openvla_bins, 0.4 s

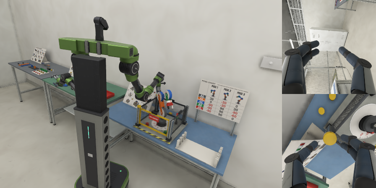R 194 -15 1975, 1 90 43, 15 42 -89, 56, tips 0 -37 145, 12 36 146, -12 37 147. L -905 -141 1784, -85 -20 49, 0 93 38, 49, tips 0 34 146, 12 -33 146, -12 -32 146. Base. Camera 1842, 6 -91 -41

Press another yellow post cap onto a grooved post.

131 63 95 140 131 103 114 128 128 128 128 127 128 128 126 128 128 128 128 128 128 128 100 128 128 128 128 128 128 128 128 128 128 128 128
